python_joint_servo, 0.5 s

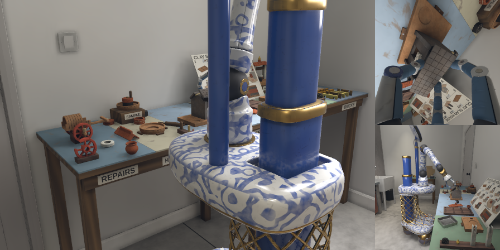R joints 79 19 38 126 54 19 -95, 464 -257 144, 62 0 -78, 78 0 62, 58, tips 0 -37 147, 31 19 147, -31 19 146. Torso joints 435. Base. Camera -684 704 442, 77 -56 -29, -60 -80 -3
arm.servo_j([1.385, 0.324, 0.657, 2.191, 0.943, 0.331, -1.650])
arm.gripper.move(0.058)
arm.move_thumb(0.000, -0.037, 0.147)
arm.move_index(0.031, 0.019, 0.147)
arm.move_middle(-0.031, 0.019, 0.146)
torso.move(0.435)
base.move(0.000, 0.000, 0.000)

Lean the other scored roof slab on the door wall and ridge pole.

arm.servo_j([1.376, 0.394, 0.685, 2.178, 0.976, 0.263, -1.694])
arm.gripper.move(0.043)
arm.move_thumb(0.000, -0.021, 0.143)
arm.move_index(0.021, 0.006, 0.143)
arm.move_middle(-0.022, 0.009, 0.143)
